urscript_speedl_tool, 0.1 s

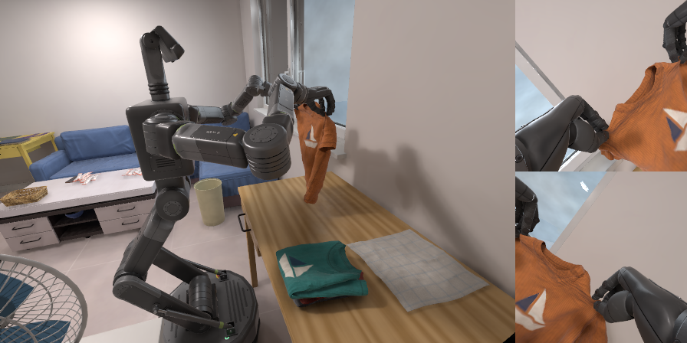R 235 149 876, 50 81 30, 70 -58 42, 0, tips 15 41 124, 25 50 125, 2 48 125, -12 47 122, -27 49 110. L 178 152 1110, 57 82 -4, -82 57 5, 0, tips 15 -39 124, 21 -50 125, 5 -49 125, -12 -47 122, -27 -49 110. Base. Camera 1362, -3 39 92, 100 7 0

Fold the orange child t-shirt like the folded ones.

speedl(in_tool([0.000, 0.049, -0.055, -0.08, 0.03, -0.02]), a=5) # right
rq_move(255) # right
set_thumb([0.000, 0.000, 0.000]) # right
set_index([0.000, 0.000, 0.000]) # right
set_middle([0.000, 0.000, 0.000]) # right
set_ring([0.000, 0.000, 0.000]) # right
set_little([0.000, 0.000, 0.000]) # right
speedl(in_tool([-0.007, -0.055, -0.057, 0.14, 0.06, 0.07]), a=5) # left
rq_move(253) # left
set_thumb([0.000, 0.000, 0.000]) # left
set_index([0.000, 0.000, 0.000]) # left
set_middle([0.000, 0.000, 0.000]) # left
set_ring([0.000, 0.000, 0.000]) # left
set_little([0.000, 0.000, 0.000]) # left
set_base([0.000, 0.000, 0.00])
